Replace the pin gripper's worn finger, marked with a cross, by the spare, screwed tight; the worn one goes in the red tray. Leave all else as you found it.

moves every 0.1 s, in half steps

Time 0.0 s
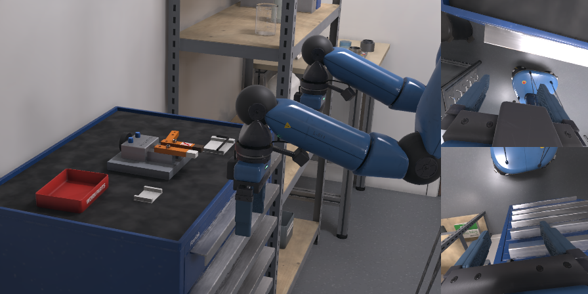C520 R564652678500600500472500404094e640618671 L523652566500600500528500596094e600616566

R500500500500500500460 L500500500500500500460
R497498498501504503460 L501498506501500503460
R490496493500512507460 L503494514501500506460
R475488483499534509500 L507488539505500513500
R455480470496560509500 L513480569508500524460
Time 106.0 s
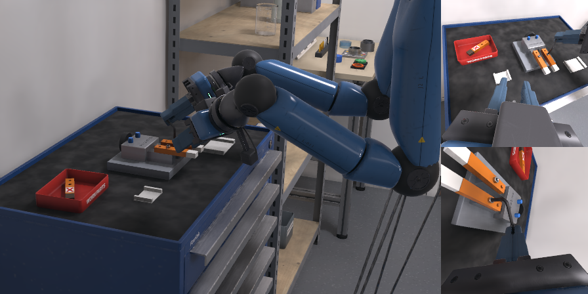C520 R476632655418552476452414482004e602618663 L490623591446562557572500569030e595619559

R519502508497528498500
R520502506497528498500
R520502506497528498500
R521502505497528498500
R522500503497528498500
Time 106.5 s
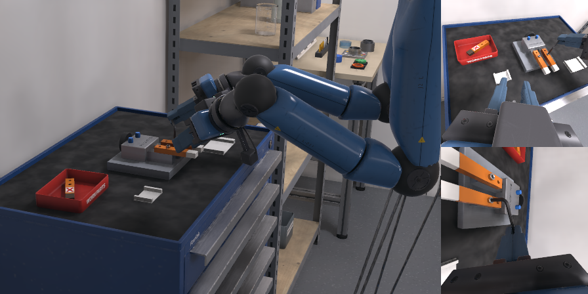C520 R479633656414551494449414493004e608619661 L490623591446562557572500569030e595619559

R516500501497518498500
R512500501497508498500
hold
hold
R506500499497500498500
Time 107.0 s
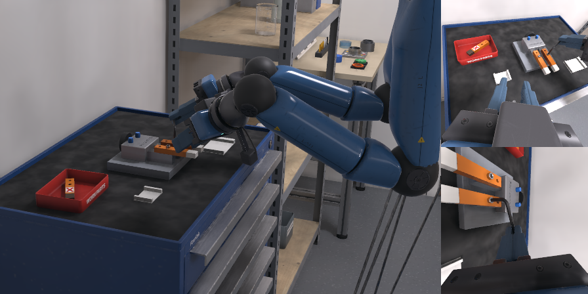C520 R480633657414551500449414496004e609619661 L490623591446562557572500569030e595619559

R503500499497494498500
R497500498498486499500
R491496496502480501500
R492490497502484501500
R497484498500492500500
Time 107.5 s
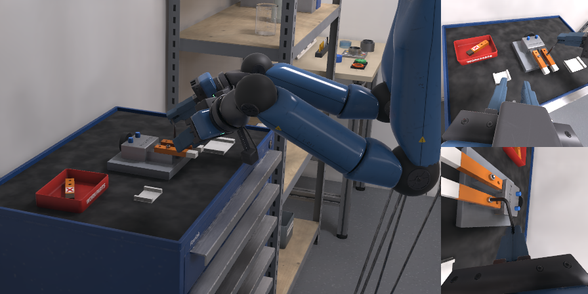C520 R478632656415551491450414490004e607618662 L490622591446562557572500569030e595619559

R500474500503494499500
R503470502511492498500
R512488503531482494500
R522508507550470490500
R531520511564458488500
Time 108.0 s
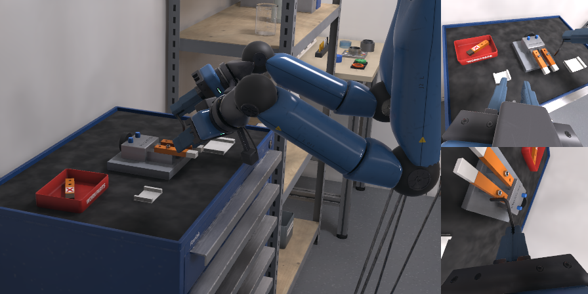C520 R482629657419558490451425457004e605618662 L490622591446562557572500569030e595619559

R535524512572450486500
R535526512574444483500
R535524512571440481500
R535524512568436481500
R537526513566432482500
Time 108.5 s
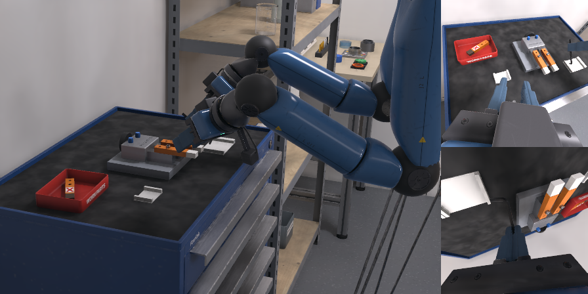C520 R491635661433574494480474405004e605618662 L490622591446562557572500569030e595619559

R537526513562430479500
R537524513558428479500
R538524511555424479500
R538524511552422477500
R538522511547420476500
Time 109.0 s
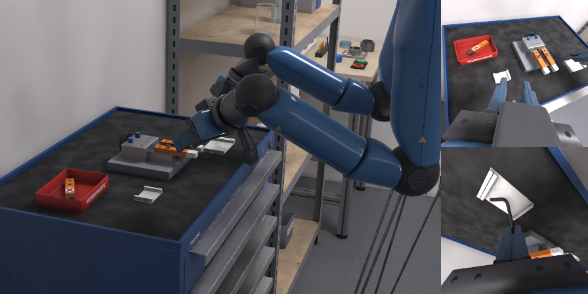C520 R502643664454589498555526421004e604618662 L490622591446562557572500569030e595619559

R535522512545420477500
R531520511536428479500
R528516509527440482500
R518510505517462490500
R508504503508484496500
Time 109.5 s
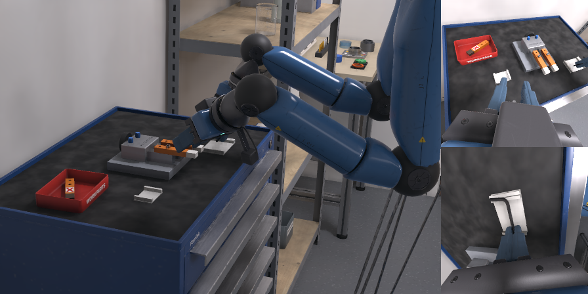C520 R509647667468595501590530468004e603618662 L490622591446562557572500569030e595619559

hold
R500500500500498500500
hold
hold
R500494500
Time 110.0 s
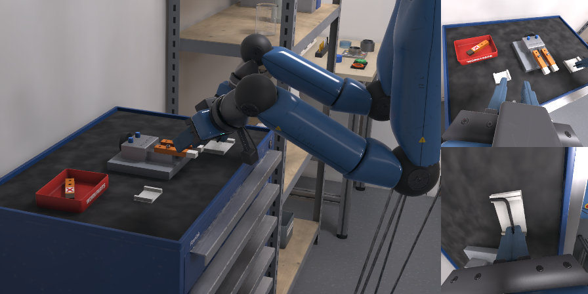C520 R509647667469595501590530470004e603618662 L490622591446562557572500569030e595619559

R501490498500498500500
R499496497
R498506499
R499514502498500499500
R502518501
